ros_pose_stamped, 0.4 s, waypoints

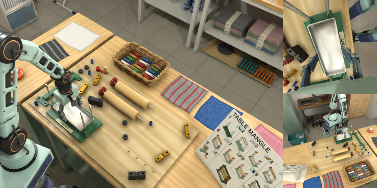R 354 -39 79, 2 0 -100, -95 31 -1, 89. Base. Camera -270 -619 1253, 58 20 -79, 37 -93 3
pose: {position: {x: 0.3545, y: -0.0388, z: 0.0785}, orientation: {x: -0.585, y: 0.811, z: -0.004, w: 0.006}}
gripper: {position: 0.0893}
base: {forward: 0.0000, left: 0.0000, turn_left: 0.000}

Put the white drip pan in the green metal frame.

pose: {position: {x: 0.3531, y: -0.0383, z: 0.0503}, orientation: {x: -0.589, y: 0.808, z: -0.004, w: 0.004}}
gripper: {position: 0.0837}
base: {forward: 0.0004, left: -0.0002, turn_left: 0.000}
